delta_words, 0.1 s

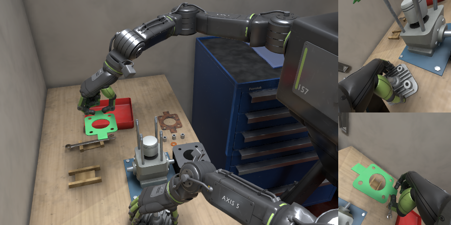R -205 507 715, -1 100 0, -97 -1 -26, 8, tips 18 30 106, 18 63 108, 7 44 67, -10 42 59, -21 40 53. L -36 683 497, 0 100 -1, 96 0 -27, 83, tips 15 2 125, 21 -95 126, 4 -96 126, -13 -96 122, -27 -93 108. Base. Camera 706, 0 57 82, 100 0 0

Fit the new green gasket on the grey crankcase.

R right 52 up 24 away 1 tipright 1 close 8t500502498i501494497m500500500r500500500l500500500 L up 1 tipaway 0 close 15t500468500i500515501m500510500r500505500l500500500 B500500500
